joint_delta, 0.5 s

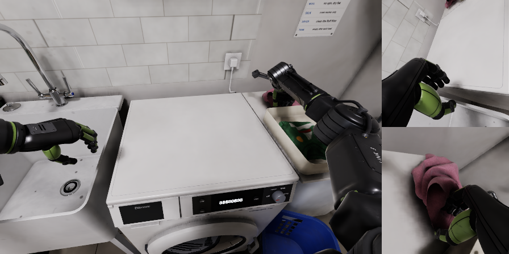R joints 78 49 -71 42 40 -75 59, 587 -617 871, -10 -10 -99, 43 -90 5, 37, tips 15 21 124, 21 73 125, 4 73 125, -12 74 122, -27 76 110. L joints 93 65 -83 120 92 -51 -9, 449 158 976, 22 -5 -97, -45 88 -15, 35, tips 15 -22 124, 21 -72 125, 4 -71 125, -12 -72 122, -27 -74 109. Torso joints 343. Base. Head -18 42. Camera 102 -27 1318, 71 -23 -67, -31 -95 0

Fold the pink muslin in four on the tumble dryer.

R496500500502500502503500t500500500i500501500m500500500r500501500l500501500 L500500500500500500500501t500500500m500500500r500500500l500500500 B500500500
